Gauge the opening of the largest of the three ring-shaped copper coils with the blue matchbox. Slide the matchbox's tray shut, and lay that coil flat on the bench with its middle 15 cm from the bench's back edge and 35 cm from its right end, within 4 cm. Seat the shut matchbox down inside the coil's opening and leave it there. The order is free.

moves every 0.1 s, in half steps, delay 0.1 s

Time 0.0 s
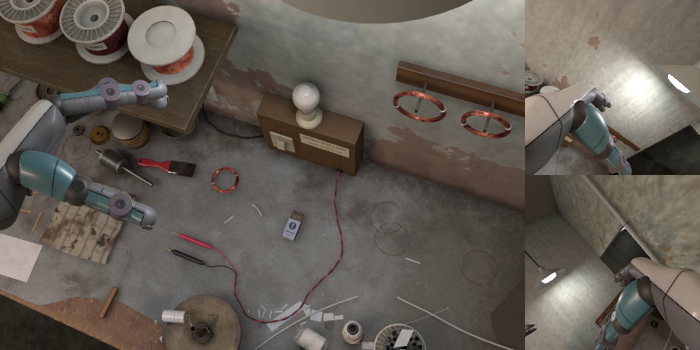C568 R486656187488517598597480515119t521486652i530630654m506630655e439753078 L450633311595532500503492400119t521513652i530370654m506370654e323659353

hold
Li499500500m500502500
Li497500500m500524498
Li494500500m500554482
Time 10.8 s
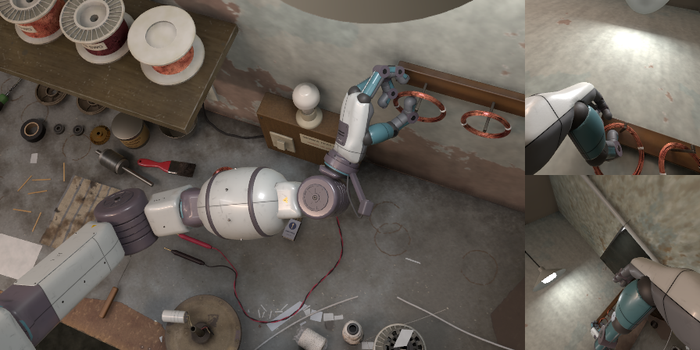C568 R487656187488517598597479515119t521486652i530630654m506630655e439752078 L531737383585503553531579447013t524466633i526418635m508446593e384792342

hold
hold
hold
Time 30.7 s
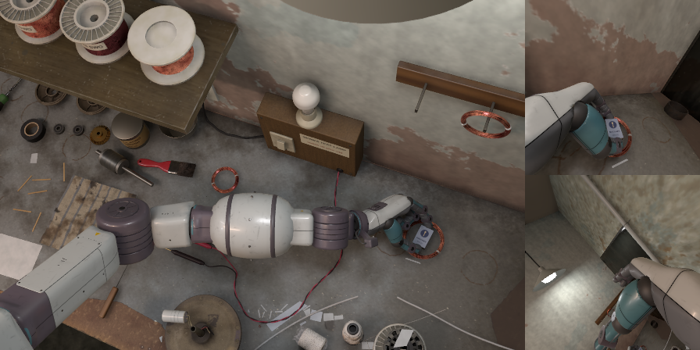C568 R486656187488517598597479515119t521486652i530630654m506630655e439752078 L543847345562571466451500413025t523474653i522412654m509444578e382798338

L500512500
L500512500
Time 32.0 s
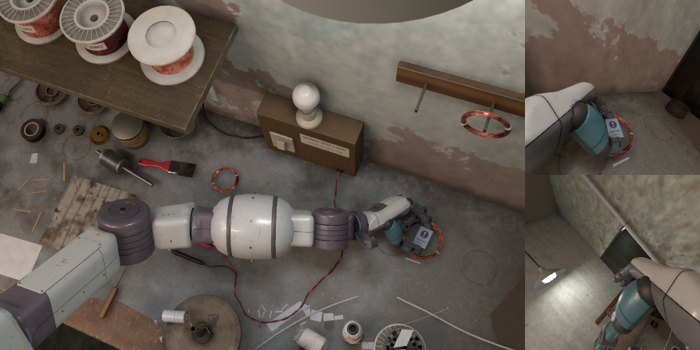C568 R486656187488517598597479515119t521486652i530630654m506630655e439752078 L543849345562571466451500413026t524474653i522411654m509444578e382798338

L500498500t500501500
L500496500i500499500
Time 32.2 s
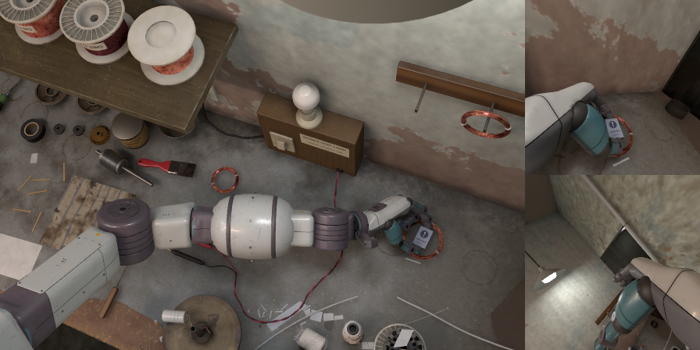C568 R486656187488517598597479515119t521486652i530630654m506630655e439752078 L543849345562571466451500413028t524475653i522410654m509444578e382798338

L501496501t500502500i500499500
L501492501t500503500i499498500
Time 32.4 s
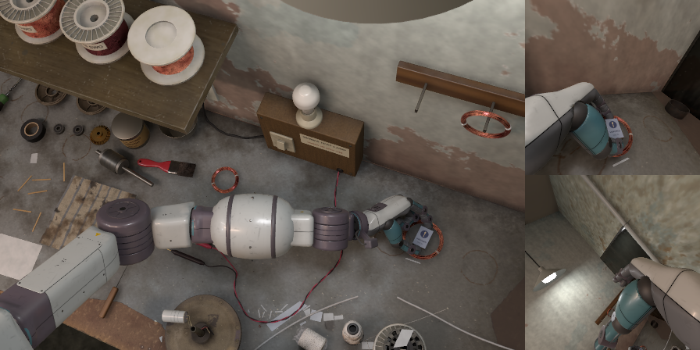C568 R486656187488517598597479515119t521486652i530630654m506630655e439752078 L543848345562571466451500413029t524476653i522409654m509444578e382798338

L500476500
L496456499i500498500m500501503
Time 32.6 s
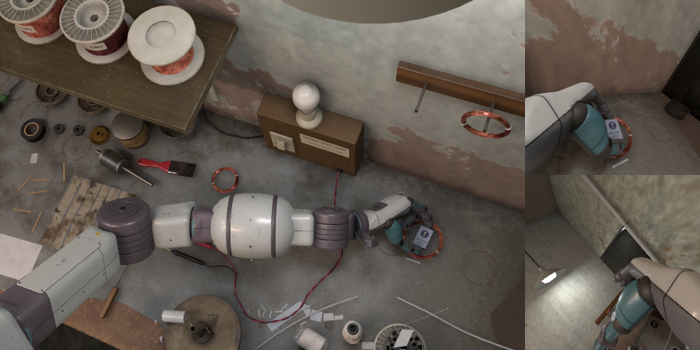C568 R487656187488517598597479515119t521486652i530630654m506630655e439753078 L543846345562571466451500413031t524478653i522408654m509444578e382797339

L488436495t499501500i500498500m500501508
L477424487t498500500m500502509
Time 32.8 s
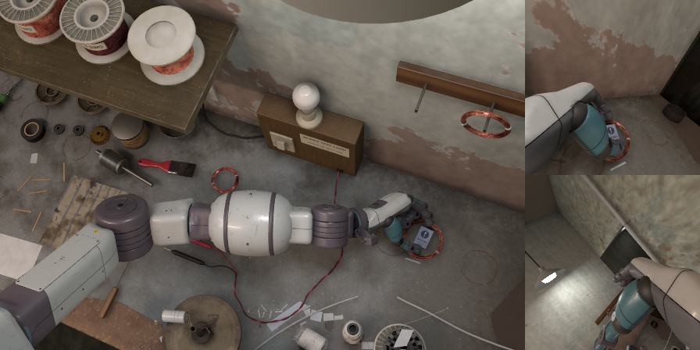C568 R486656187488517598597479516119t521486652i530630654m506630655e439752078 L542840345562571466451500413032t524478653i522407654m509445581e380795341

L457420476m500501509
L436428463i500499500m500500507
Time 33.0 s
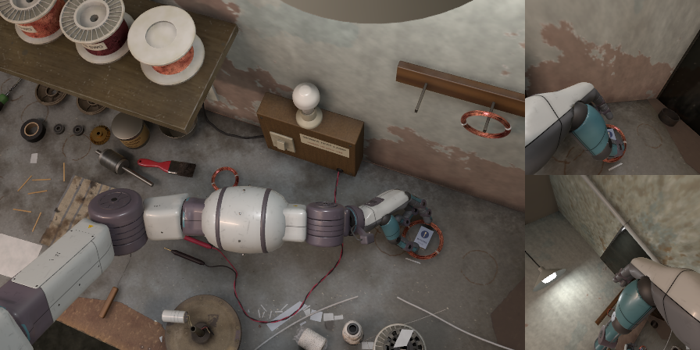C568 R487656187488517598597479516119t521486652i530630654m506630655e439752078 L538831343562571466452501412032t522478653i522406654m509446588e376793344

L425434457t499500500
L422438455m500499503e436468539
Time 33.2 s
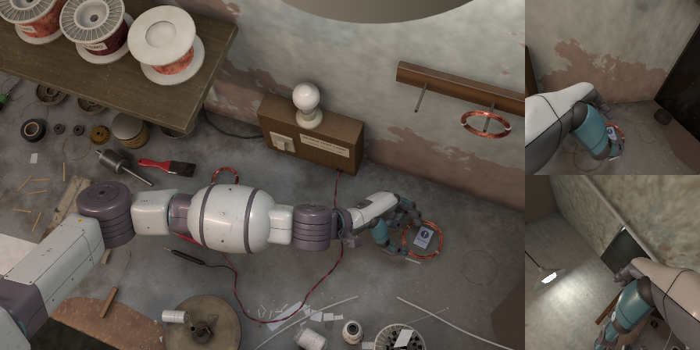C568 R486656187488517598597479516119t521486652i530630654m506630655e439753078 L530824338562571466452501412032t522478653i522406654m509446591e369791348

L429444459e443464537
L438452464e453468530
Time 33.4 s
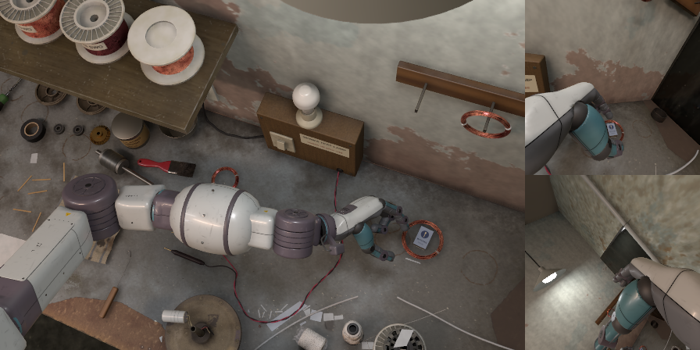C568 R486656187488517598597479516119t521486652i530630654m506630655e439753078 L523817334562571467452501412033t522479653i522405654m509446592e363788352

L452466472e464474521
L467474480
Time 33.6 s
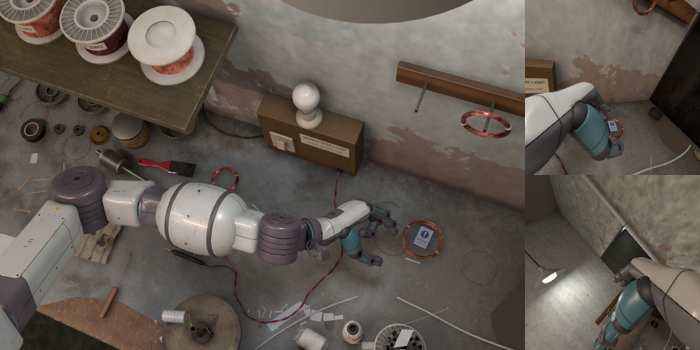C568 R486656187488517598597479516119t521486652i530630654m506630655e439753078 L517813331562571467452501412033t522479653i522405654m509446593e359785354

L483488489
L494498497
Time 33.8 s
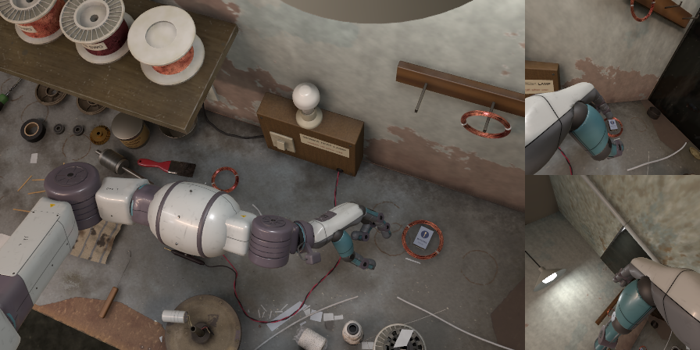C568 R486656187488517598597479516119t521486652i530630654m506630655e439752078 L515812330562571466452501412033t522479653i522405654m509446593e358784355

hold
hold
